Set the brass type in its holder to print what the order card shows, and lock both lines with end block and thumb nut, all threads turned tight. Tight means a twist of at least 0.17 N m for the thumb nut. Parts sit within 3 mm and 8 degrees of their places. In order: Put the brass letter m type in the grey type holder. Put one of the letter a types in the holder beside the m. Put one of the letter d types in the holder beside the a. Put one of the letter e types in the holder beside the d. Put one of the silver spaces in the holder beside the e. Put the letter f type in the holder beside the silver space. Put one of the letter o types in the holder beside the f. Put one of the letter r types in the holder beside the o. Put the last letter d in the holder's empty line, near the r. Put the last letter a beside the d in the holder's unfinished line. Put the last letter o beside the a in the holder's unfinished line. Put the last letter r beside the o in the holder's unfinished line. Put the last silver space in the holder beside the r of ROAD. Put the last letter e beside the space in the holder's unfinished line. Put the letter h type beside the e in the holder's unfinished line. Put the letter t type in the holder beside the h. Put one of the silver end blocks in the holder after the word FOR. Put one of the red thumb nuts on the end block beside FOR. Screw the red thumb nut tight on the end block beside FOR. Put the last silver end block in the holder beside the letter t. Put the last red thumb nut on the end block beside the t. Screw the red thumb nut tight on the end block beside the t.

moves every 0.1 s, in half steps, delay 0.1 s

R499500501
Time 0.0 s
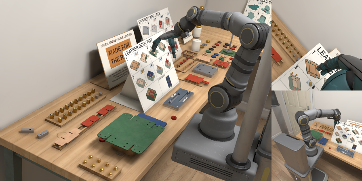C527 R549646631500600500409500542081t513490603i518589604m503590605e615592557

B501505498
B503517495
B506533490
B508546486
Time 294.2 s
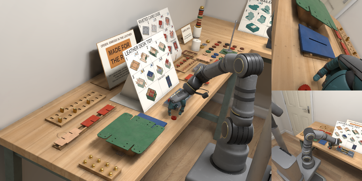C527 R572713619500600501404500471024t513514605i513564606m505537563e620624568

R497530503i500493500
R499522502500500500500t500505500i500493500
R499512502t500505500i500493500
Rt500505500i500493500
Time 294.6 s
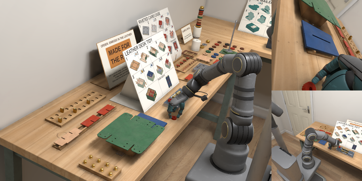C527 R571717619500600500405500470014t513520605i513556606m505537563e620625571

Rt500501499i500497499
Rt500505499i500493498m500500499
Rt501509498i502490497m500500497
Rt501512497i502488496
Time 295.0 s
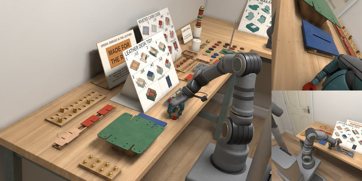C527 R571717619500600500405500470012t513521605i513553606m505537562e620625572

R500488500t501512497m500500497
R500474500t501513497i501488496m500500497
R499450502
R500432503t501512497m500500497
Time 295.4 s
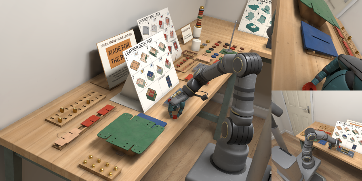C527 R571715619500600500405500470011t513521605i513552605m505537558e620625571

R506416518500506500500
R514410539500514500500
R528430574500528500500m500500498
R539458605500538500500
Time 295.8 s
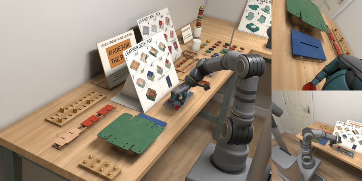C527 R573702623500600500403500474011t512521605i513552605m505537556e621624565

R548484625499546502500
R551496634500548500500m500501498
R553500635500550500500
R553500635500550500500
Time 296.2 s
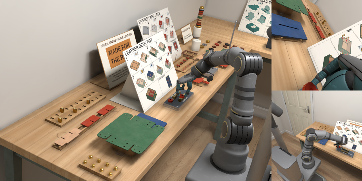C527 R580698642500600500400500498011t512521605i513552605m505538554e621625572

R554500636500552500500
R554502636501552498500e514530573
R550506632501552498500
R546514624503550500500
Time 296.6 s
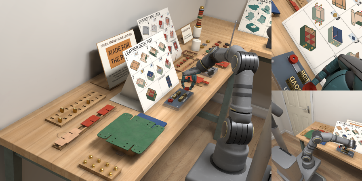C527 R589698664500600499403500526011t512521605i513552605m505538553e622629584

R536532597503540500500
R525550566503528500500
R513554537
R504548517
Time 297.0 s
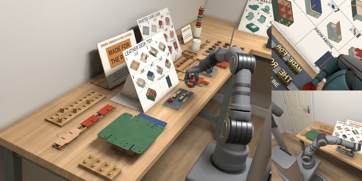C527 R595704679500600499411500546011t512521605i513552605m505538553e624634594

R500530506
hold
hold
hold
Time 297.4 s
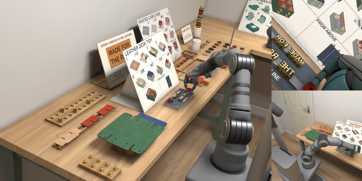C527 R595709680500600500412500547011t512521605i513552605m505538553e624636597

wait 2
R497502500
R496506502
R495508503
R496510502
R497508500
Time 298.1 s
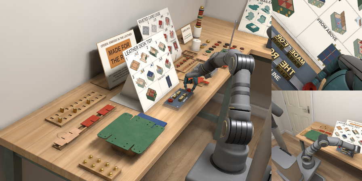C527 R595709680500600500412500547011t512521605i513552605m505538553e624636597

R498508499
hold
R499504502
hold
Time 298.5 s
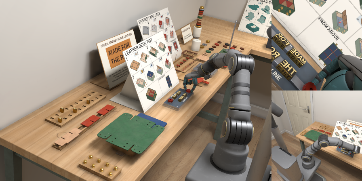C527 R594711680500600500412500547011t513521605i513552605m505538553e624637597

hold
R499500502
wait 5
Rt500510498i501492498
Rt500503499i500497499
Rt500499500i500501500
Rt500499500i500501500
R500500500t500499500i500502500
Rt500498500i500502500
Rt500495500i500507500m500500501
Rt500492500i500510500m500501503
Rt500496500m500500505
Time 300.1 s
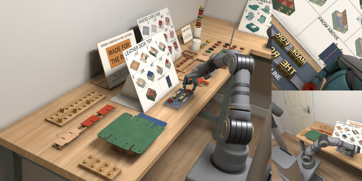C527 R594711680500600500412500547017t512517605i513556606m505538553e624637597

Rt500499500m500500505
Rm500499504
Rm500499504
Rm500499503
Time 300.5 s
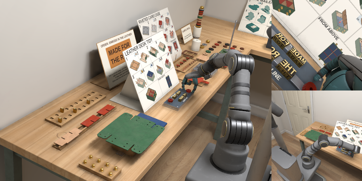C527 R594711680500600500412500547025t512513605i513564606m505538559e624637597

hold
Rm500500501
hold
R500500500
R507500495500502500500
R515500492
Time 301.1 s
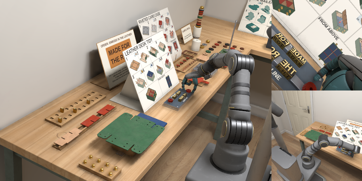C527 R594711680500600500412500547024t512514605i513564606m505537562e624637597

R515500492
hold
hold
hold
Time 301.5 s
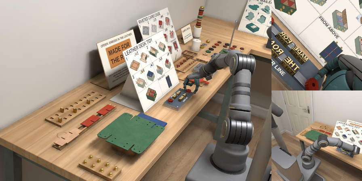C527 R597711679500600500412500548024t512514605i513564606m505537562e625636596

hold
R512500508
R525500514500498500500
R538500508
R541500498
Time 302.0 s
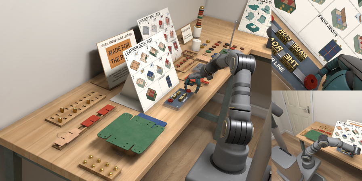C527 R599711680500600500412500548025t512514605i513566606m505537562e625636597

R534500482
R525500471i500496500
R507500464
R491500461i502494500
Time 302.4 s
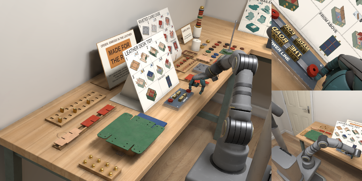C527 R604711678500600500412500548026t512514605i511567605m505537562e627636596

R473500467
R463500479
R460500497i501502500
R461500514i500504500
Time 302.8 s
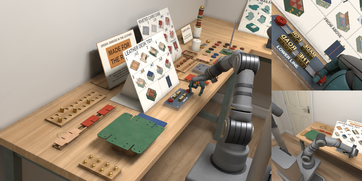C527 R601711673500600500412500548022t512514605i513559605m505537562e626633592

R474500528i500506500
R486500538i499509501
R506500542i498511501
R524500539i497510501
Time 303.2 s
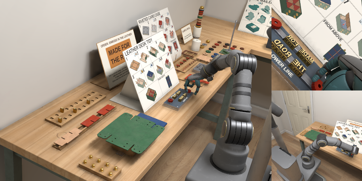C527 R597711676500600500412500547023t512514605i515563605m505537562e625635594

R534502521i498503500
R537500503i498500500
R531500485i499498500
R523500473i499497500
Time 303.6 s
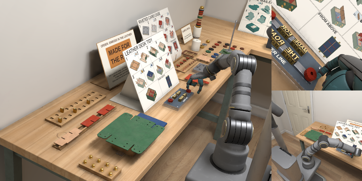C527 R602711680500600500412500547027t512514605i512570605m505537562e626637597

R509500465i500495500
R493500462i502493500
R472500465i502493500
R458500475i502497500
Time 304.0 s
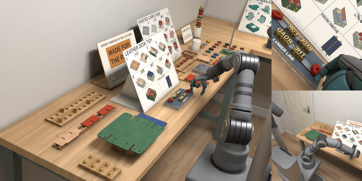C527 R604711676500600500412500548024t512514605i511563605m505537562e627634594

R456500496
R461502514i501503500
R472502529i500506500
R486502538i499510501
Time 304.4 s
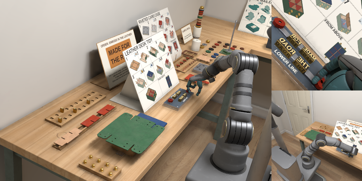C527 R598711674500600500412500547020t512514605i515555604m505537562e626633592

R505500541i498513502
R523500541i498514502
R536502526i498506500
R539500504i497501500
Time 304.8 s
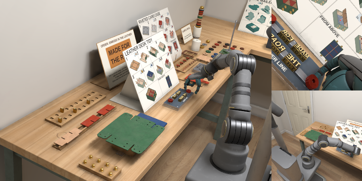C527 R599711680500600500412500547027t512514605i514570606m505537562e625636597

R531500485i498499500
R522500471i498496500
R506500466i500495500
R493500462i501492500
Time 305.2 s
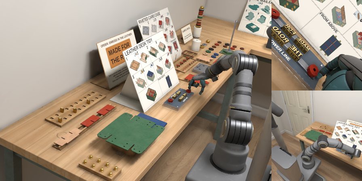C527 R604711678500600500412500548028t512514605i510572605m505537562e627636596

R473500467i502492500
R457500474i502495499
R456500496
R460502513i501503500
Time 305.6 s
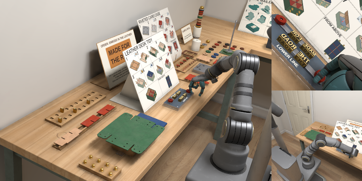C527 R602711674500600500412500548022t512514605i513559604m505537562e627633592

R471502528i500506501
R484502537i499511502
R503500542i498514503
R523500541i498516503
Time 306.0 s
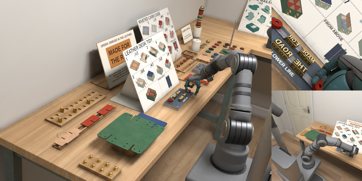C527 R597711676500600499411500546020t512514605i516555604m505537562e625635594

R536502528i497510501
R537500506i497502499
R531500485i498499499
R523500473i498497499
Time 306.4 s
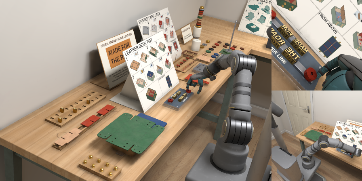C527 R602711680500600500412500547028t512514605i512572606m505537562e626637597

R509500465i500495500
R493500462i501492500
R473500467i502491500
R457500471i502491500
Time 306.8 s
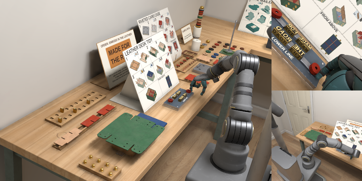C527 R605711676500600501413500549025t512514605i511566605m505537562e627634594

R454500495i501499500
R460502513
R471502528i500506501
R484502537i500511502
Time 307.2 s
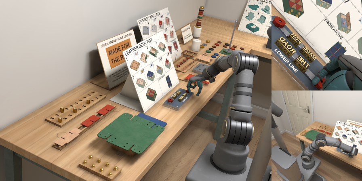C527 R599711674500600500412500548019t512514605i514553603m505537562e626633592

R502502541i498516503
R522502542i498518502
R535502536i495522502
R545502531i494524502
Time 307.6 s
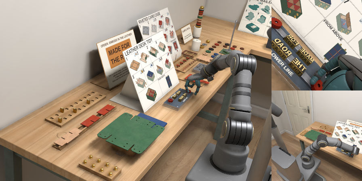C527 R597711676499600498411500545018t512514605i518552603m505537562e625636596

R541502530i491524501
R529504530504508498500i488523500
Ri485519498
Ri482516498
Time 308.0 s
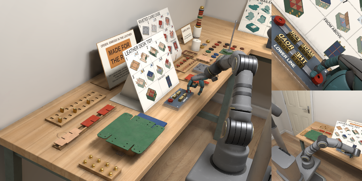C527 R602711676499600498410500543025t512514605i524565606m505537562e627636597

Ri478513497
Ri475510497
Ri474494497
Ri499487501
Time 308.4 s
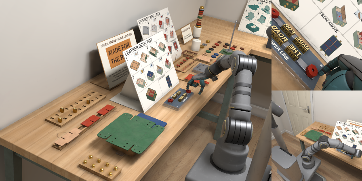C527 R604712680499600499411500546033t512514605i509581604m505537562e627637598

Ri502486501
R495500485i503488501
R485498459
R480498446
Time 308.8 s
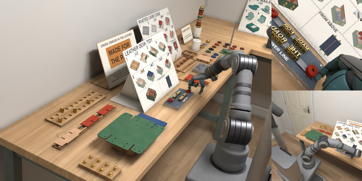C527 R603712679500600500412500548026t512514605i511568605m505537562e627637597

Ri502496500
R473500461i503495500
Ri502503500
R494502498i501503500
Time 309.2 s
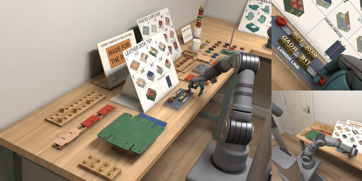C527 R601711673500600500413500549023t512514605i513562605m505537562e626633591

Ri499502500
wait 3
R500498503
hold
R499498504i500501500
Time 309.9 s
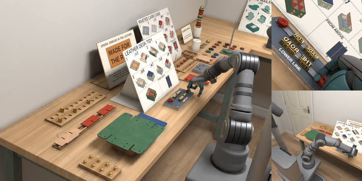C527 R601711672500600500412500547024t512514605i513564605m505537562e626633591

hold
hold
Ri499503500
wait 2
R495498503
R492498506i498504500
R487498510
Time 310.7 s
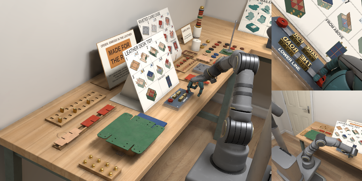C527 R601711673500600500412500547023t512514605i513563605m505537562e626633592

R485498511i498506500
R485498514
R489498516i497508501
R493498518
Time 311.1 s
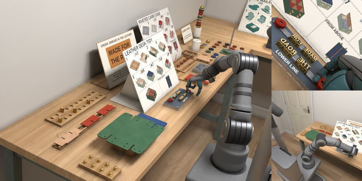C527 R599711674500600499412500547023t512514605i513562605m505537562e626634593

R496498520i497507500
R499500520
R500500518i498501499
R503502515i499498500
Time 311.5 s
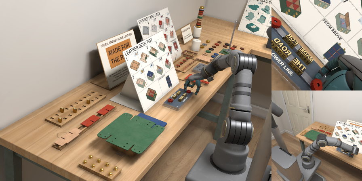C527 R597711676500600500412500547027t512514605i512570606m505537562e625635594

R505500512i500496500
R507500511i501495500
R508500512i501495500
R511500512i501494500
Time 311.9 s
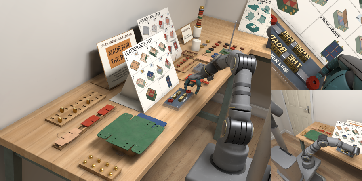C527 R598711678500600500412500547027t512514605i511569605m505537562e625636596

R513500509i501494500
R516500503i501493500
R516500500
R515500497i501493499
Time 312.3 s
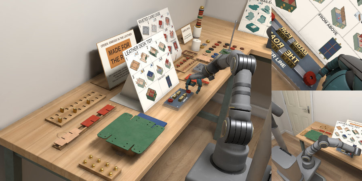C527 R600711680500600500412500548026t512514605i512567606m505537562e626637597

R514500493i502493499
R511500491i502492499
R510500488
R507500485
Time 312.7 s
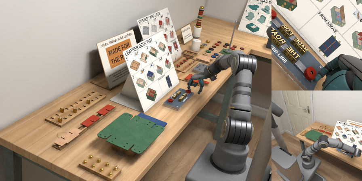C527 R602711680500600500412500548025t512514605i512565605m505537562e627636597

R506500484i502496500
R502500483
R496500483i501500500
R494500482i501501500
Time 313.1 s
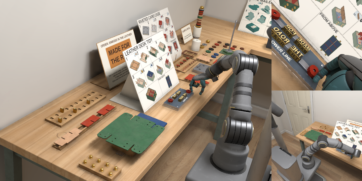C527 R604711678500600500412500548022t512514605i513560605m505537562e627635595

R493500484i501503501
R490500487i500504501
R487500491i500505501
R484500491
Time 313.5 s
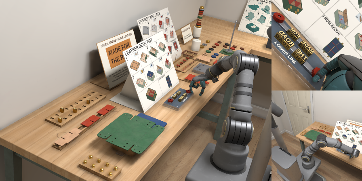C527 R603711675500600500412500548022t512514605i514560605m505537562e627634593

R482500493i499506501
R480500496i499508501
R480500502i499509500
R479500506i499511500
